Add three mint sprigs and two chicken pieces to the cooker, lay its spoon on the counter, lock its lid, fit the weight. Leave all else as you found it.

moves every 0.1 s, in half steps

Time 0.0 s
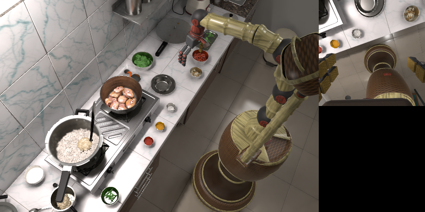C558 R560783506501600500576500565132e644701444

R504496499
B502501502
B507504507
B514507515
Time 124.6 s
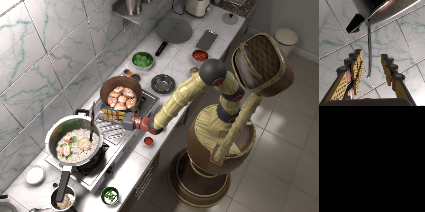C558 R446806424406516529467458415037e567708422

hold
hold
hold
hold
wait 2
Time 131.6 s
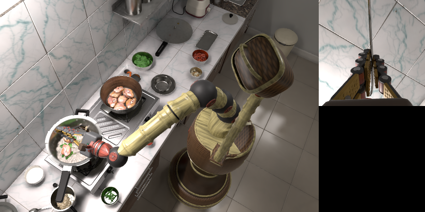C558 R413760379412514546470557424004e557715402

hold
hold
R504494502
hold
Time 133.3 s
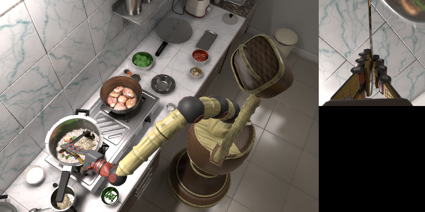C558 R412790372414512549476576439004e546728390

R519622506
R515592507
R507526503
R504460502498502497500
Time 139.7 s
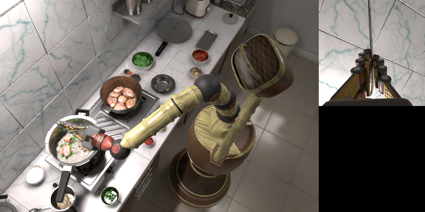C558 R414758385412515544467547418004e561712406

hold
hold
hold
hold
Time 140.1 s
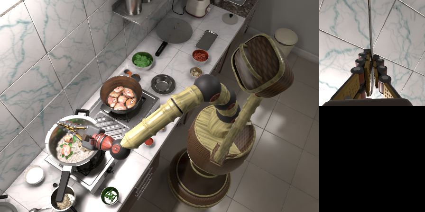C558 R414758385412515544467547418004e561712406

hold
hold
hold
hold
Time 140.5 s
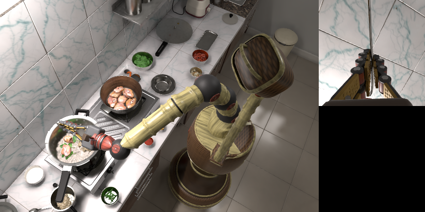C558 R414758385412515544467547418004e561712406

hold
hold
hold
hold
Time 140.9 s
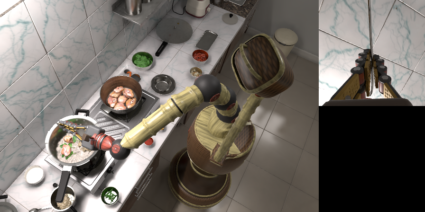C558 R414758385412515544467547418004e561712406

hold
hold
hold
hold
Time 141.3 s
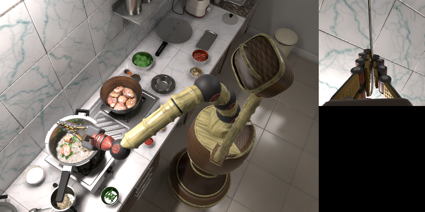C558 R414758385412515544467547418004e561712406

hold
hold
hold
hold
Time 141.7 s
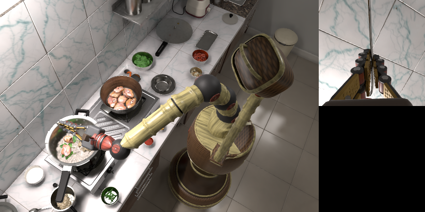C558 R414758385412515544467547418004e561712406

hold
hold
hold
R508490521489504505500
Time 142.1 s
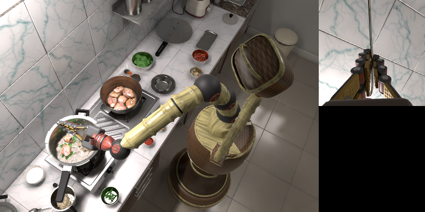C558 R414758385412515544467547418004e561712406

R513486542475508510500
R518484556466512514500
R520486559463514517500
R521486557461514518500
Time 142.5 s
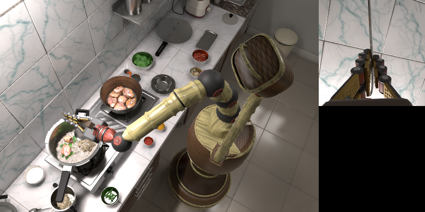C558 R417756393413516546459528413004e565709411

R519490555464514518500
R524494561465514520500
R531498571463514521500
R537506569463514521500
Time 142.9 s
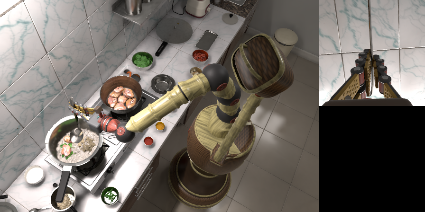C558 R422755408415517550448493415004e569706416

R540510563465516523500
R540520553465516523500
R538526547466516524500
R540532545466514524500
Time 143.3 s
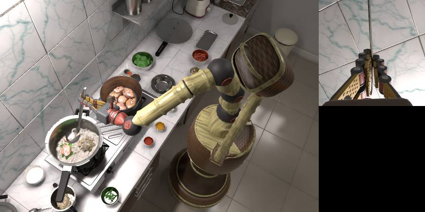C558 R429759418417516554444466425004e574704420

R542538541467514526500
R544542538467514526500
R545548532468516528500
R543552526468516528500
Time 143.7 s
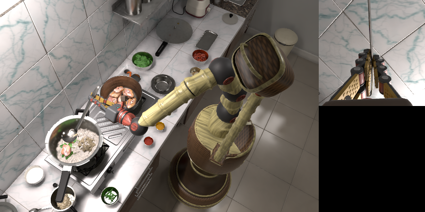C558 R438769427421512559448435444004e575704421

R539558521469514529500
R538562515470514531500
R537568511470514531500
R535576504470514531500
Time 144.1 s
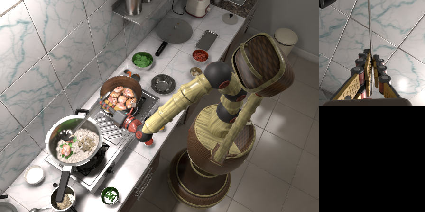C558 R446783430424508565461415465004e571708418

R533582498472514533500
R528578495474514533500
R521570492474514533500
R517568490474514536500
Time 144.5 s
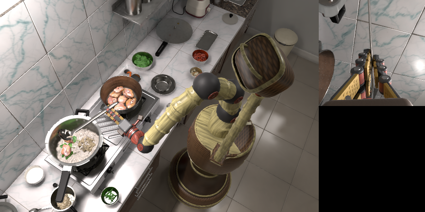C558 R451798429429504570478404483004e560717410

R518570487476512535500
R518564487479510529500
R513550491483508522500
R508526494489504513500
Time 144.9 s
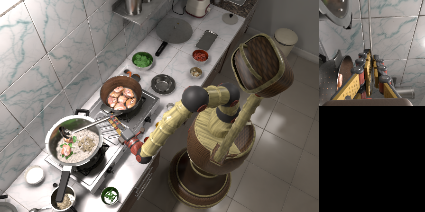C558 R454813426435499576501400499004e551728402

hold
hold
hold
R503496500500500503500
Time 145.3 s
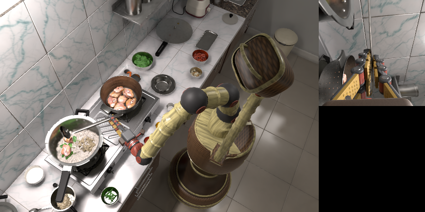C558 R454815426436500577504400502004e550729402

R503496500
hold
hold
hold
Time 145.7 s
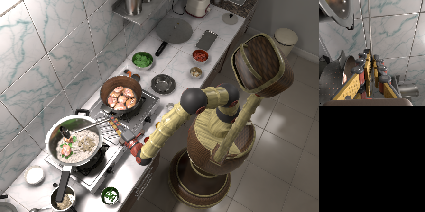C558 R454815426436499577504400502004e550729402

hold
hold
hold
hold
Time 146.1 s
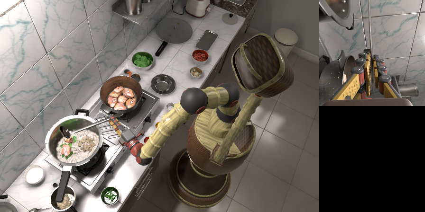C558 R454815426436499577504400502004e550729402

hold
hold
hold
hold
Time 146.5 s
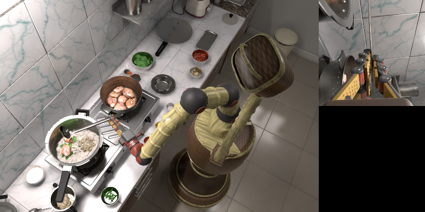C558 R454815426436499577504400502004e550729402

hold
hold
hold
hold
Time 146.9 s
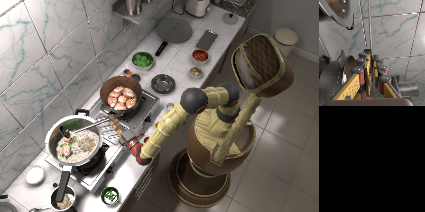C558 R454815426436499577504400502004e550729402

hold
hold
hold
hold
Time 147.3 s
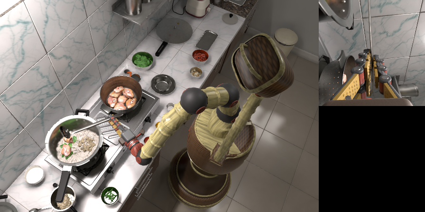C558 R454815426436499577504400502004e550729402

hold
hold
hold
hold
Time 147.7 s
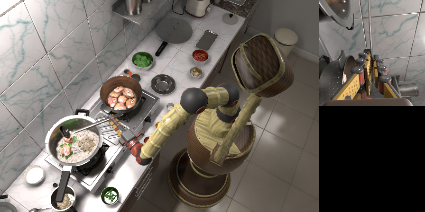C558 R454815426436499577504400502004e550729402

hold
hold
hold
hold
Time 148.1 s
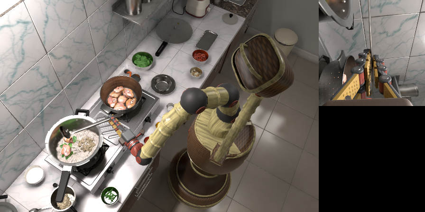C558 R454815426436499577504400502004e550729402

hold
hold
hold
hold
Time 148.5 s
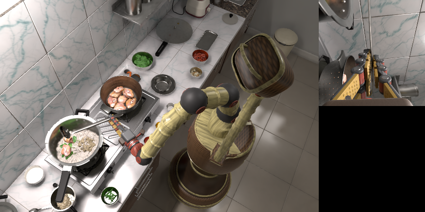C558 R454815426436499577504400502004e550729402

hold
hold
hold
hold
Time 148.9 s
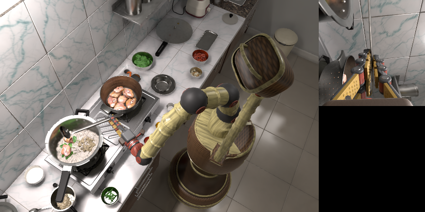C558 R454815426436499577504400502004e550729402

hold
hold
hold
hold
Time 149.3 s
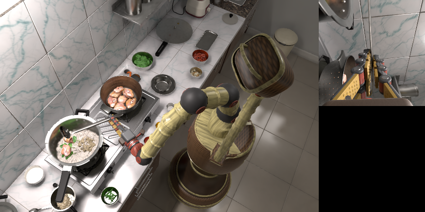C558 R454815426436499577504400502004e550729402

hold
hold
hold
hold
